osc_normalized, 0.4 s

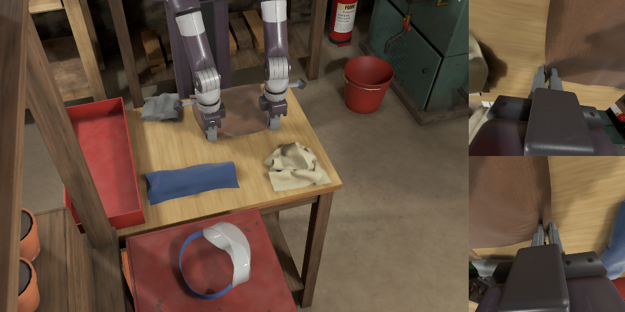R 541 -90 813, -4 0 -100, 100 1 -4, 12. L 544 109 813, -4 0 -100, -100 0 4, 13. Base. Camera 1597 -250 1874, -66 14 -74, 24 97 -3

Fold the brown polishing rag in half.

[0.001, 0.000, -0.002, -0.002, 0.003, 0.000, 0.81, 0.006, 0.000, 0.001, 0.000, 0.000, 0.000, 0.80, 0.000, 0.000, 0.000]
